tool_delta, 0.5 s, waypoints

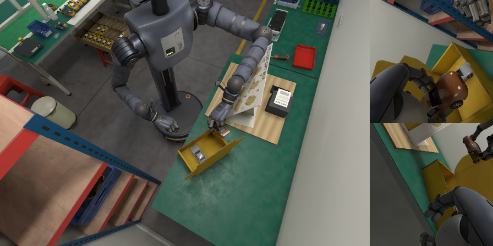R -132 951 383, 19 93 -31, 97 -22 -6, 25, tips 15 27 124, 23 67 125, 6 67 125, -10 40 66, -21 40 59. L 119 820 349, 14 92 -38, 82 11 57, 46, tips 15 -15 124, 24 -76 125, 6 -76 125, -10 -42 56, -22 -42 51. Base. Camera 1815, -5 91 41, 100 6 0

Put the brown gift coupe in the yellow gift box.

R500500500t500500500i500500500m499500500r500500500l500500500 L513446616504502507485t502472494i498515497m499515496r500500500l500500500 B500500500
